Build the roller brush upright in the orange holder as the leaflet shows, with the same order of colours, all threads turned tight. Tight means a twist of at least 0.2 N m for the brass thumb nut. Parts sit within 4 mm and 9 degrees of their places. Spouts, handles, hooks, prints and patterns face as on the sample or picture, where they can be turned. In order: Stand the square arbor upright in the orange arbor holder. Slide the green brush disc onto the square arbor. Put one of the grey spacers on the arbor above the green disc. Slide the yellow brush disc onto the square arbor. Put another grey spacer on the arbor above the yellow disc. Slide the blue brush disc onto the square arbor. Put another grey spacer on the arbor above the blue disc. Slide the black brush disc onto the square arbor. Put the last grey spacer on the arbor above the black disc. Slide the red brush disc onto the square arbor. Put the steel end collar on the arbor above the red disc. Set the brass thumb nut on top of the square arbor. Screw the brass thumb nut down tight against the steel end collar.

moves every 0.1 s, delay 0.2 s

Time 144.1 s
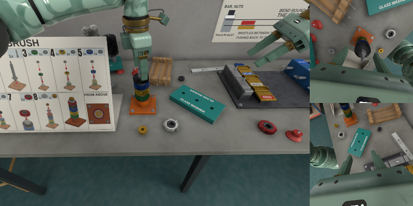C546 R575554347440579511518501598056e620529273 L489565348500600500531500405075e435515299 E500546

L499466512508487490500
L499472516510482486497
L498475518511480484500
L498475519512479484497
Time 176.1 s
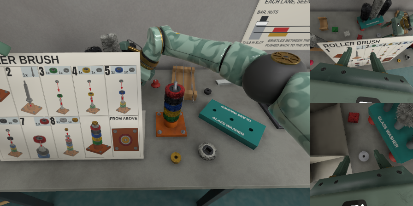C546 R475590354447585499499501600072e553539302 L421532316515585551596500470055e366520245 E500546

Re498485499
Re496484498
Re495485498
Re495485497
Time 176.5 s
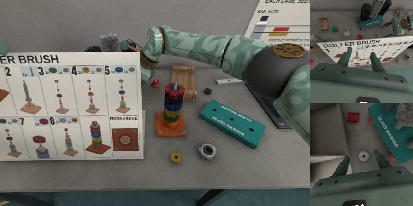C546 R475590353447585499499501600072e553535301 L421532316515585551596500470055e366520245 E500546

R501499500501500500500e496486498
Re498492499
hold
hold
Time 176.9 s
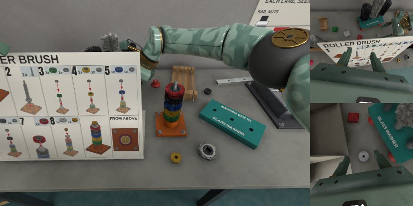C546 R475590353447585499499501600072e551528301 L421532316515585551596500470055e366520245 E500546

R499510500500500500492
R497520501500501500491
R498525501
R499524501
